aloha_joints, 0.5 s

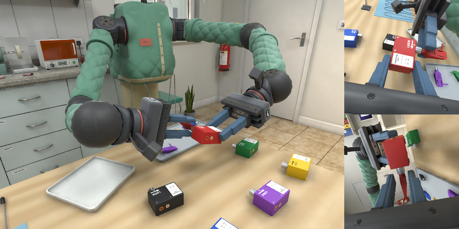R joints 50 25 -16 62 -75 96 17, 959 -274 111, -4 96 -27, 1 -27 -96, 23. L joints 87 9 -104 55 -12 40 -86, 1001 -221 103, 5 -93 -37, -100 -5 0, 40. Torso joints 585. Camera 1343 -520 320, -82 44 -36, 48 88 -3
[1.523, 0.162, -1.807, 0.956, -0.206, 0.706, -1.494, 0.36, 0.880, 0.440, -0.273, 1.090, -1.307, 1.679, 0.303, 0.21, 0.585]

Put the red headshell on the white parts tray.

[1.522, 0.163, -1.805, 0.956, -0.206, 0.705, -1.496, 0.00, 0.879, 0.439, -0.273, 1.092, -1.306, 1.678, 0.305, 0.00, 0.585]
